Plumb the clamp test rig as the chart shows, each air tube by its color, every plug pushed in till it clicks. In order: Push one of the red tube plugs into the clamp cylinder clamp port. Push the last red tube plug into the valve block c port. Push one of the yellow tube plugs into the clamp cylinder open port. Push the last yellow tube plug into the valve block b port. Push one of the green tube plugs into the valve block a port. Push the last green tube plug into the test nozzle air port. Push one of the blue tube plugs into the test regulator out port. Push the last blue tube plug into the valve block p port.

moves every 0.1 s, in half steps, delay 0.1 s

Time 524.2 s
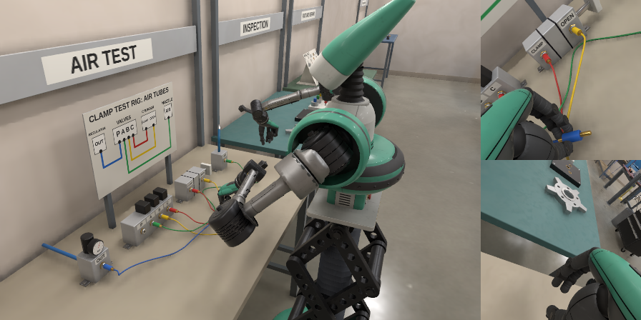C526 R532668652500600501565499576024t515527624i524567626m507566625r490541566l478539559e595591617 L491685532500600500587500451006t514465625i524444626m506445626r490459560l479460555e496634436

L453456440499436498500r500499497l500499498
L447474432499430498500e504500489
L446486430498430501500e503500492
L447490432498430501500r500499499l500499499
L450490435497430499500
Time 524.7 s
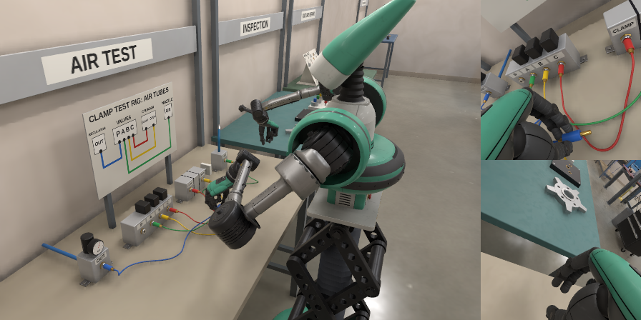C526 R532668652500600501565499576024t515527624i524567626m507566625r490541566l478539559e595591617 L478676515500600501599500513005t514465625i524444626m506446625r490458557l479459552e496634433

L452490439497430499500e497496503
L451490441497430499500r499499499e457446502
L449490438498430501500e435406497
L447494432497430499500e445406495
L447502432497428499500e466432494
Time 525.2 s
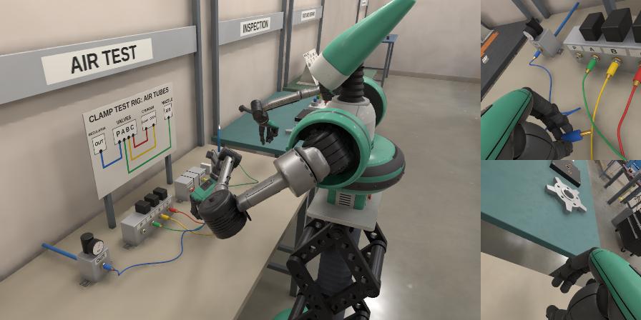C526 R532668652500600501565499576024t515527624i524567626m507566625r490541566l478539559e595591617 L465673499500600500573500568005t514465625i524444626m506446625r490457556l478458551e488620432

L444516431497428499500e485466491
L439532429499430498500e498496492
L433542445499442498500e503510505
L428548474499462498500e500512529
L438538500500480500500e497508541
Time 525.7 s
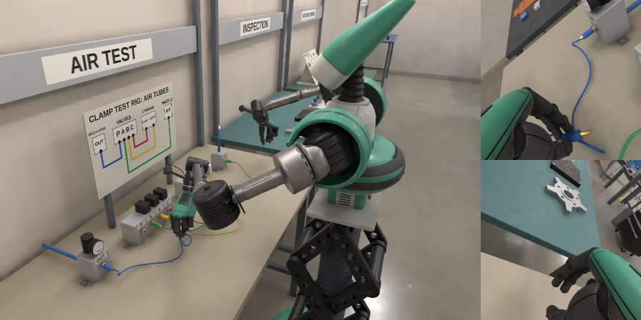C526 R532668652500600501565499576024t515527624i524567626m507566625r490541566l478539559e595591617 L451680485501600500530500595005t513465625i524444626m506446625r490457556l478458551e486617431

L457524511
L476512511
hold
L498500501
hold
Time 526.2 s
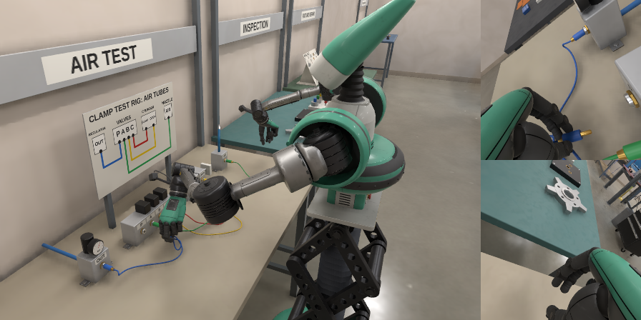C526 R532668652500600501565500576024t515527624i524567626m507566625r490541566l478539559e595591617 L443685486501600500524500597005t513465625i524444626m506446625r490457556l478458551e486618438

hold
hold
hold
hold
hold
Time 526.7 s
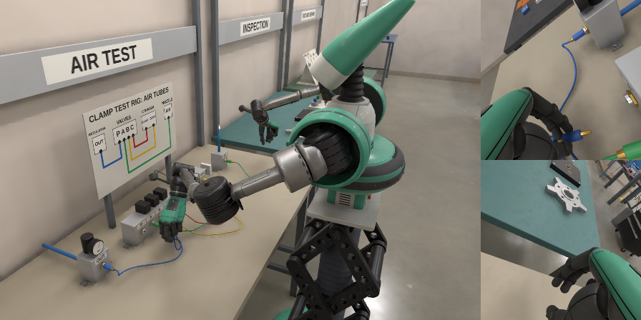C526 R532668652500600501565499576024t515527624i524567626m507566625r490541566l478539559e595591617 L442685486501600500525500597005t513465625i524444626m506446625r490457556l478458551e486618438

L518512492
L534526484
L536540483
L524542489
L513530494
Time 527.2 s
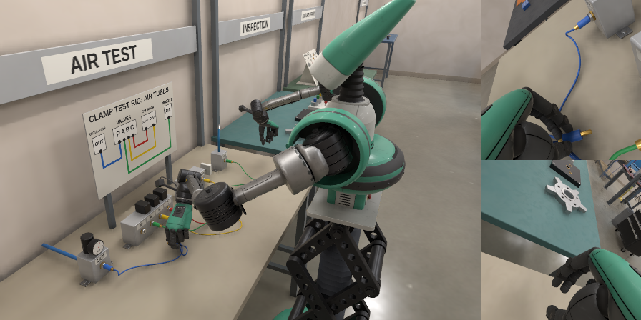C526 R532668652500600501565499576024t515527624i524567626m507566625r490541566l478539559e595591617 L448691484500600500525500597005t513465625i524444626m506446625r490457556l478458551e487621435

hold
hold
hold
hold
L500500500500500500500
hold
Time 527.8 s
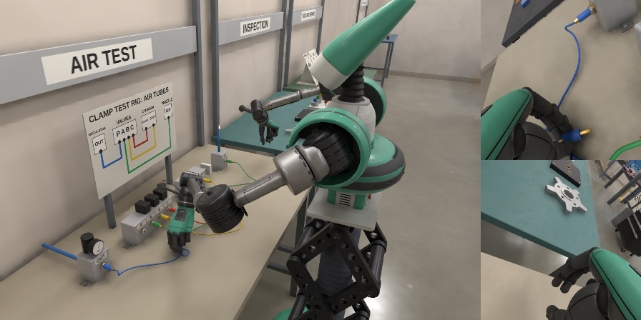C526 R533668652500600501565500576024t515527624i524567626m507566625r490541566l478539559e595591617 L449693483500600500525500597005t514465625i524444626m506446625r490457556l478458551e488622434

hold
hold
L500500500
hold
hold
hold
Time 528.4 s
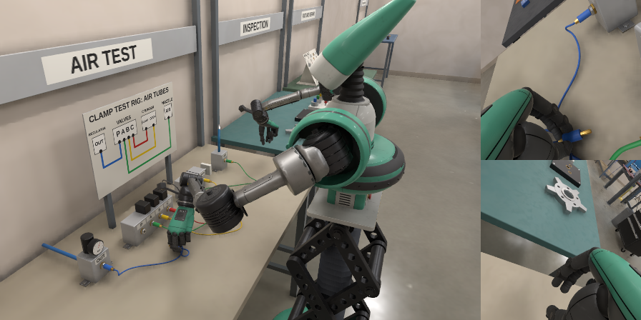C526 R532668652500600501565499576024t515527624i524567626m507566625r490541566l478539559e595591617 L449693483500600500525500597005t513465625i524444626m506446625r490457556l478458551e488622434

hold
Lt503491497i499504498m500501499r500501502l500500501
Lt502501499i500494500m500493500r500502507l500501503
Lt502507499i500491499m500488500r500502508l501502508
Lt501508500i500491499m500489500r500501507l501502507
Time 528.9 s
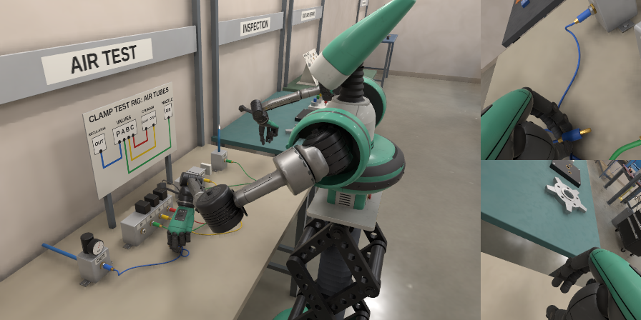C526 R532668652500600501565499576024t515527624i524567626m507566625r490541566l478539559e595591617 L449693483500600500525500597011t514466624i524439626m506440625r490459562l478460555e488622434

Lt501509500i500493499r500500504
Li500497500m500498500
Lt501505500
L500496500
L500488500
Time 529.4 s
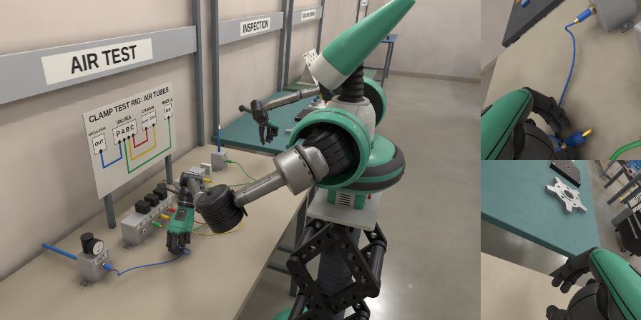C526 R532668652500600501565499576024t515527624i524567626m507566625r490541566l478539559e595591617 L449693483500600500525500597027t516475624i524433625m506433625r490459566l479461559e488622434

L502478499t500499500
L502476499t499497500
L502480499
L500488500
hold
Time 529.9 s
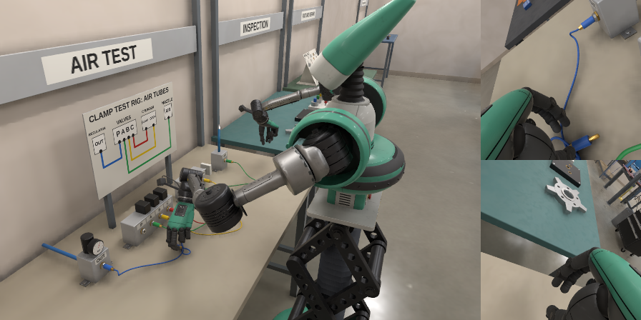C526 R532668652500600501565499576024t515527624i524567626m507566625r490541566l478539559e595591617 L449688483500600500525500597025t515473624i524433625m506433625r490459566l479461559e488621433

hold
L500500500497498499500t500501500i500501500
L500504504497492499500t501500500
L500508509500488500500t501496499i499503499m500502499r500500499l500500499
L500514509500488500500t500499500i500502500m500502500r500500501l500501500
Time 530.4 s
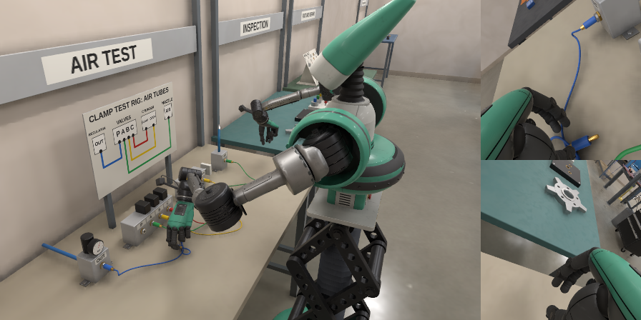C526 R532668652500600501565499576024t515527624i524567626m507566625r490541566l478539559e595591617 L449689484500600500520500598024t515473624i524434625m506434625r490459565l479461559e488621435

L500520509500490500500t500499500i500501500m500501500
L500522504t500496499i500503499m500502499r500500499l501500499
L499518503t500500501i500501500m500501500r501500500l501500500
L500514500500498500500t500499500
L500510500t500496499i500502500m500502500r500500499l500500499
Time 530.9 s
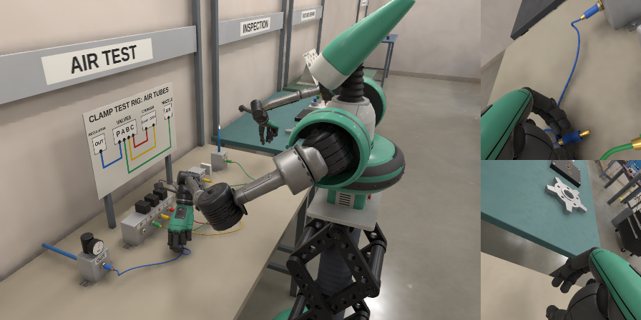C526 R532668652500600501565499576024t515527624i524567626m507566625r490541566l478539559e595591617 L449693485500600499515501599018t516469624i524437625m506436625r491460566l479461559e488623439

Lt499501500i500499500m500499500r499500500l500500501
Lt499502501m500499500
Lt499504502m500499501r500500501
Lt499503501
L502502499t500501500i500501500m500501500
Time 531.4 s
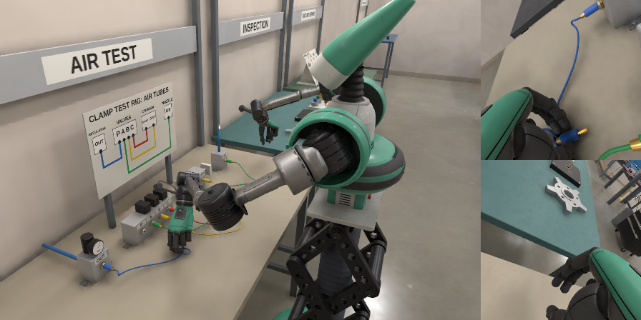C526 R532668652500600501565499576024t515527624i524567626m507566625r490541566l478539559e595591617 L448694485500600500514500599018t515469624i524436625m506435625r490460566l479461560e488624439

L503494501t500504500i500498500m500498499
L503488501t500509501i500493501m500493500
L500486500t499512500i500489500m500489500
Lt500510500i500491500
Lt500506500m500495500
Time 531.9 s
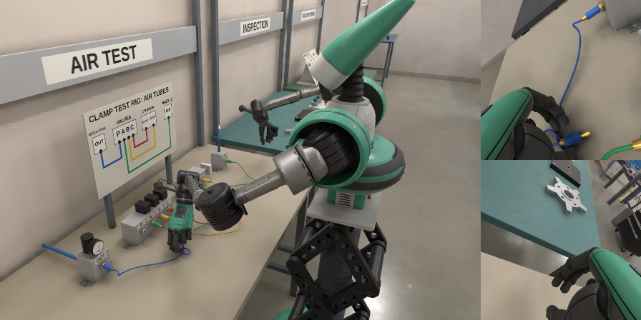C526 R532668652500600501565499576024t515527624i524567626m507566625r490541566l478539559e595591617 L449692486501600500515500599038t515479624i524427625m506426625r490460566l479461560e488623438

L500502500
L500506500
L502510499
L502510499
L500510500
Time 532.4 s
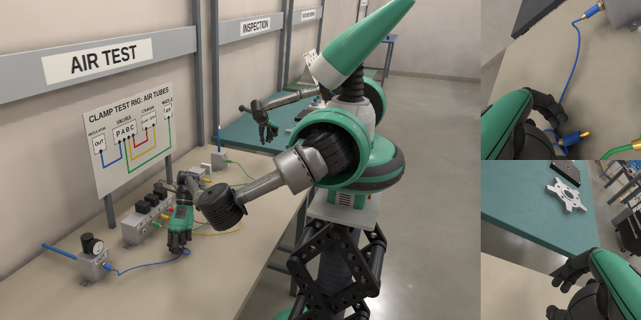C526 R532668652500600501565499576024t515527624i524567626m507566625r490541566l478539559e595591617 L449693485500600500515500599042t515482624i524425625m506425625r490460566l479461560e488624439

hold
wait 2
L502506499t501499500
Lt501495500i500505500m500505500
hold
Li500505500m500505500
